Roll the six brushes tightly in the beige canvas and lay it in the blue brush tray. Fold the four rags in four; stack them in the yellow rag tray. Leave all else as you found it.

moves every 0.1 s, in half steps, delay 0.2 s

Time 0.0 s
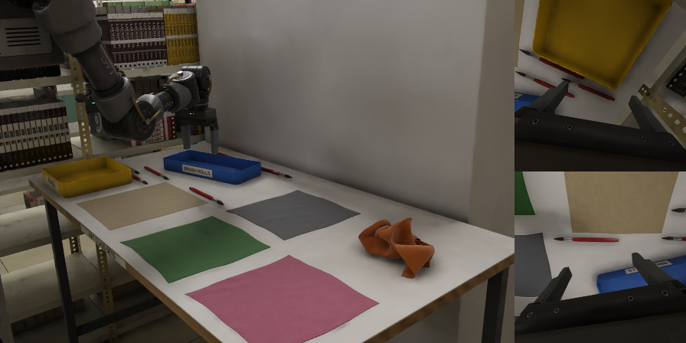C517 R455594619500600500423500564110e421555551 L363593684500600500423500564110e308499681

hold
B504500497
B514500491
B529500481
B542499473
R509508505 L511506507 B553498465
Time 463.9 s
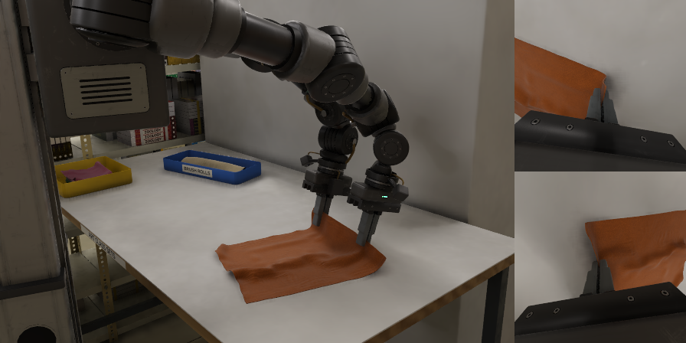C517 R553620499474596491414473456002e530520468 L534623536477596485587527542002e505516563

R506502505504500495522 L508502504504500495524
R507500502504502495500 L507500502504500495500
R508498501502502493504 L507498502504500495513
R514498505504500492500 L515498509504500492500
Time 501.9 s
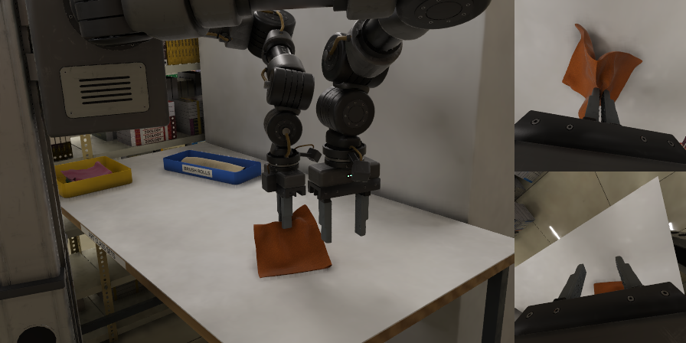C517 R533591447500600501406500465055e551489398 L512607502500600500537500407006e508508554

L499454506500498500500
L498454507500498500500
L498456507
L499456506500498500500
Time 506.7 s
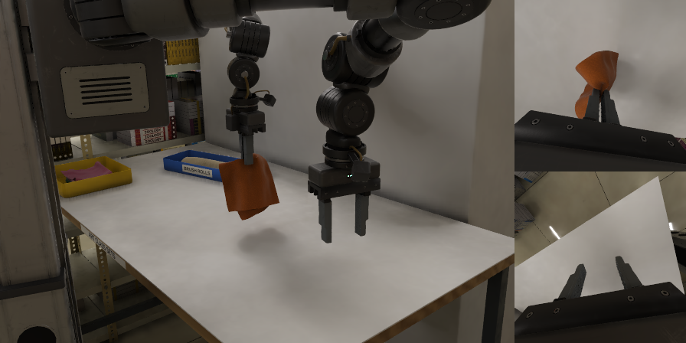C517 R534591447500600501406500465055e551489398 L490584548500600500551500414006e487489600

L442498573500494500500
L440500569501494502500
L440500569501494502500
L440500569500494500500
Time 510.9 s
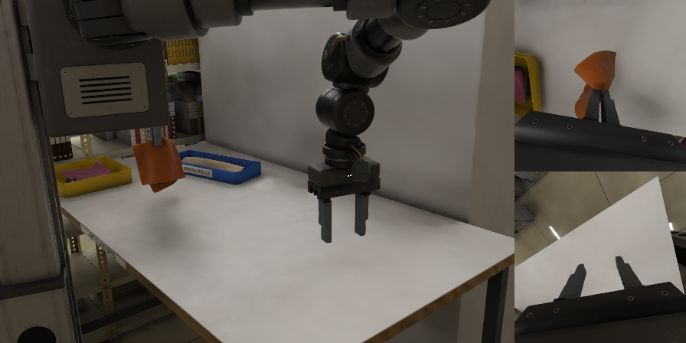C517 R533591447500600500406501465055e551489398 L425585609500600500559500419006e370492619

L509530485505500504500
L515534481506500505500
L520536474509500505500
L522538470509500505500
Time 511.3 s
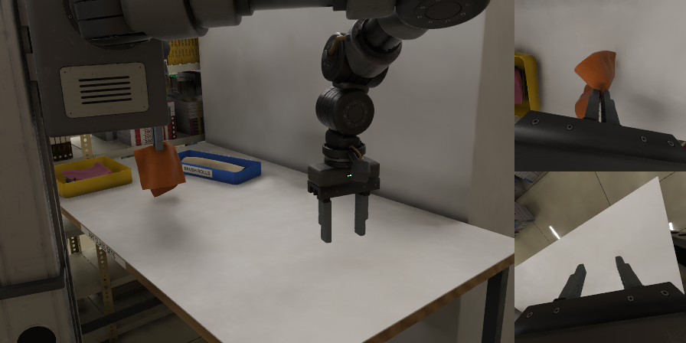C517 R533591447500600500406501465055e551489398 L426590607498600503559503420006e374493621

L523536467511500507500
L523536467512500509500
L524534469514500512500
L525536468515500513500
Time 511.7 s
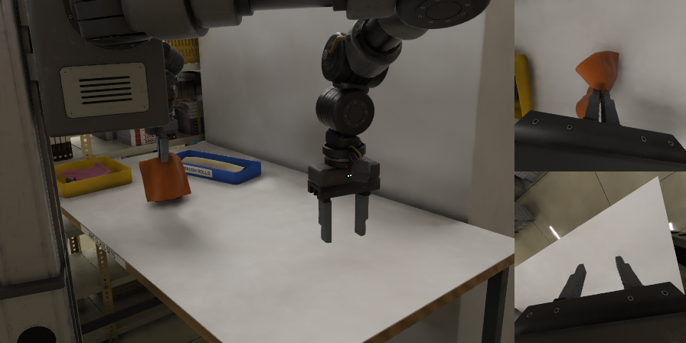C517 R533591447500600500406501465055e551489398 L430597601494599509559511420006e391496628

L525534468517500515500
L526536465518500514500e688556478
L524534466521500514500e697556456
L525534468522500516500e696552436
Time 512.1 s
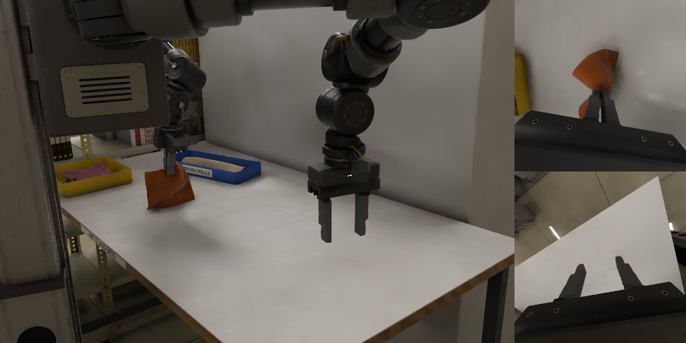C517 R533591447500600500406501465055e551489398 L435604595485597519557525422006e420506630

L524534469522500516500e680548419
L524534469522500516500e664542405
L521532471519500515500e636538397
L521532471519500515500e614536396
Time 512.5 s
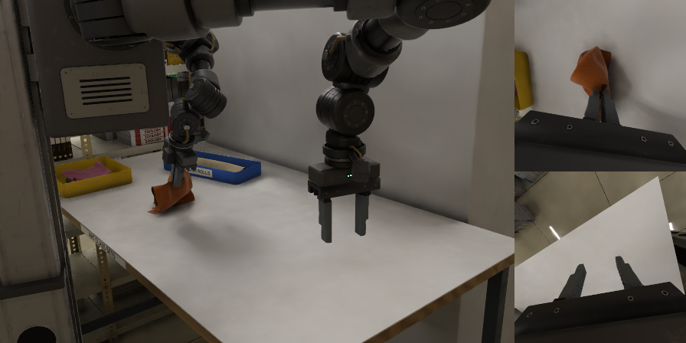C517 R534591447500600500406501465055e551489398 L440611589476591533554541426005e457516619

L519532472519500515500e597534397
L519530472521500514500e585534394
L517528477519500515500e568530402
L516524478518500514500e548530415
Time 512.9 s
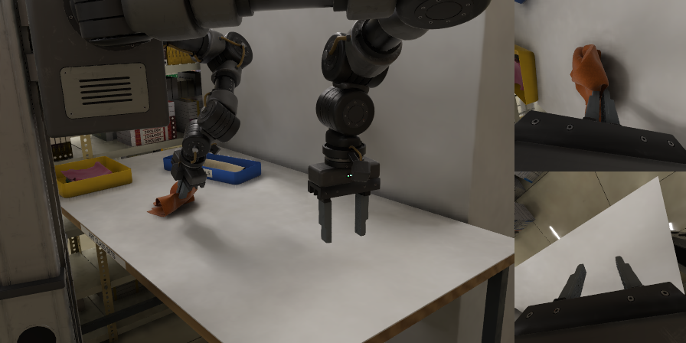C517 R533591447500600500406501465055e551489398 L444617583467583545549556433005e481523599

L514522482514500512500e533526431
L509516485512500509500e524520443
L505512491509500505500e517514457
L504506492505500504500e511508471
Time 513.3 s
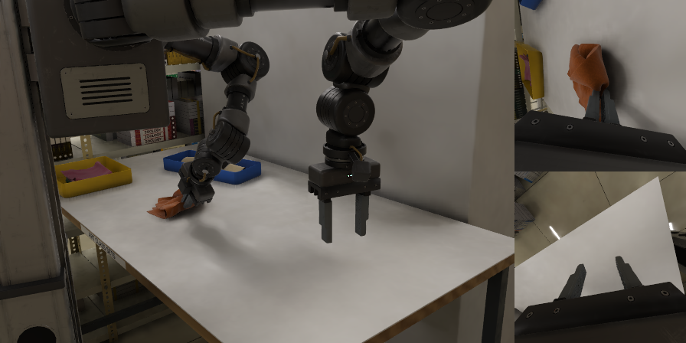C517 R533591447500600500406500465055e551489398 L447623579459573555543568441005e493530579

hold
L502500499501500502500
hold
hold
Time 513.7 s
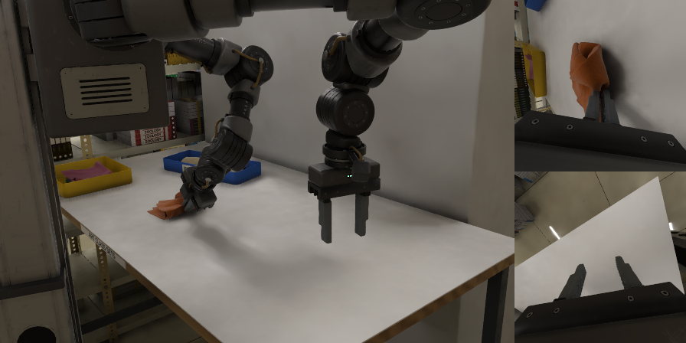C517 R533591447500600500406500465055e551489398 L447623578458571557542571443005e494531575

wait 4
L500500500500500500509
hold
hold
hold
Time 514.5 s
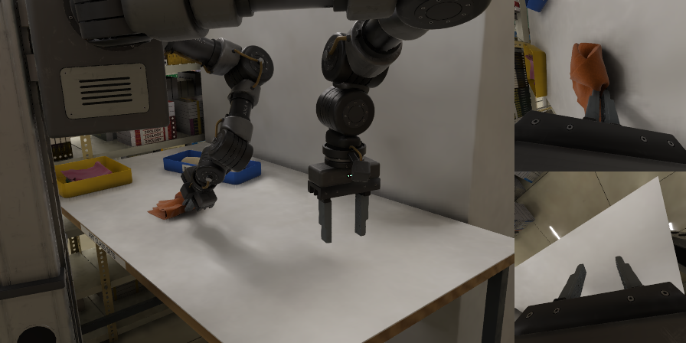C517 R533591447500600500406500465055e551489398 L447623578458571557541571443008e494531575

L500500500500500500508
L500498500
L500498500500500500506
L500496500
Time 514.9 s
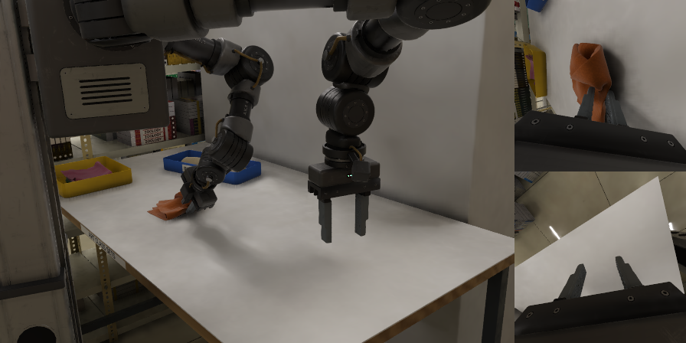C517 R533591447500600500406500465055e551489398 L447623578458570557541571443022e494531575

hold
hold
hold
hold
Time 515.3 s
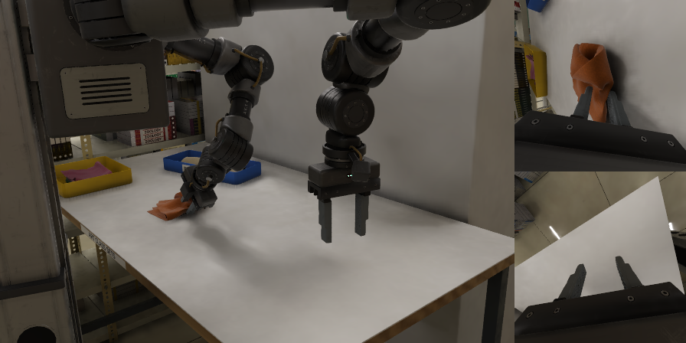C517 R533591447500600500406500465055e551489398 L447623578458570557541571443028e494531575

hold
hold
L500500500500500500490
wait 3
L499502498500500500482
hold
